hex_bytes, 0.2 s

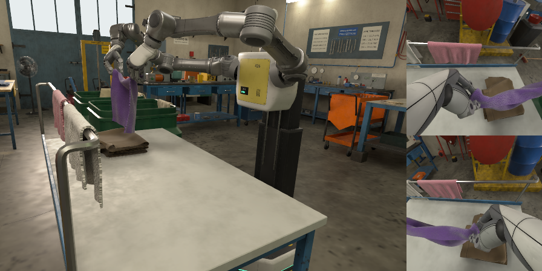R -389 64 1300, 59 73 -33, -79 46 -40, 0, tips 19 53 131, 20 63 136, 4 57 134, -11 55 131. L -257 64 1103, -9 74 67, 67 -46 59, 0, tips 18 -47 133, 25 -61 135, 5 -55 135, -11 -53 131. Base. Camera 1236, 1 26 96, 100 -4 0

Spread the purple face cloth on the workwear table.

7FF7FD7FF800800800FFF800800800800800800800800800800800800801803800800800800FFF800800800800800800800800800800800800806A92820
